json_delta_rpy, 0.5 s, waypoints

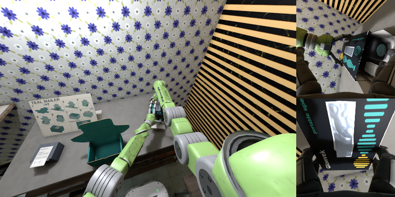R 709 -291 878, 18 -6 -98, 35 94 0, 126, tips 18 -77 143, 18 77 144, -18 76 145, -18 -77 144. L 581 -235 930, 71 -68 -21, -38 -12 -92, 126, tips 20 101 127, 18 -100 130, -18 -102 129, -18 99 133. Base. Camera 110 -22 1580, 69 -20 -70, -28 -96 0

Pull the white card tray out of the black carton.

{"right": {"position": {"x": -1.9, "y": -1.5, "z": -5.9}, "rotation": {"roll": 0.2, "pitch": 0.6, "yaw": 0.4}, "grip": 0.98, "thumb": {"thumb_x": -0.4, "thumb_y": 8.2, "thumb_z": 3.0}, "index": {"index_x": 0.0, "index_y": -19.7, "index_z": 6.4}, "middle": {"middle_x": 1.0, "middle_y": -37.8, "middle_z": 7.9}, "ring": {"ring_x": 1.0, "ring_y": 38.9, "ring_z": 8.0}}, "left": {"position": {"x": -3.4, "y": 3.0, "z": -12.3}, "rotation": {"roll": 1.4, "pitch": 0.6, "yaw": 0.2}, "thumb": {"thumb_x": -3.0, "thumb_y": -0.3, "thumb_z": 0.3}, "index": {"index_x": 0.0, "index_y": -1.3, "index_z": -1.0}, "middle": {"middle_x": 0.0, "middle_y": -0.8, "middle_z": -0.7}, "ring": {"ring_x": 0.0, "ring_y": 14.4, "ring_z": -19.8}}}
